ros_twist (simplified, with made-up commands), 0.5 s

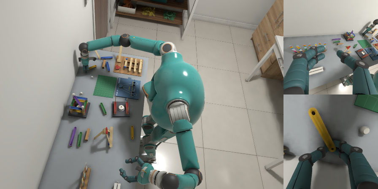R 612 -329 16, 1 0 -100, -21 98 -1, 3, tips 0 -10 144, 12 11 146, -12 10 146. L 296 534 371, 73 -41 -54, -40 -90 15, 30, tips 0 24 146, 12 -23 147, -12 -23 147. Base. Camera 370 858 1421, -12 -57 -81, -99 1 14

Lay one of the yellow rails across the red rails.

right_twist: {linear: {x: -0.017, y: 0.021, z: 0.056}, angular: {x: 0.00, y: -0.06, z: -0.02}}
right_gripper: {position: 0.000}
right_thumb: {thumb_x: 0.000, thumb_y: 0.000, thumb_z: 0.000}
right_index: {index_x: 0.000, index_y: 0.000, index_z: 0.000}
right_middle: {middle_x: 0.000, middle_y: 0.000, middle_z: 0.000}
left_twist: {linear: {x: 0.000, y: 0.000, z: 0.000}, angular: {x: 0.00, y: 0.00, z: 0.00}}
left_gripper: {position: 0.030}
left_thumb: {thumb_x: 0.000, thumb_y: 0.000, thumb_z: 0.000}
left_index: {index_x: 0.000, index_y: 0.000, index_z: 0.000}
left_middle: {middle_x: 0.000, middle_y: 0.000, middle_z: 0.000}
cmd_vel: {linear: {x: 0.000, y: 0.000}, angular: {z: 0.000}}
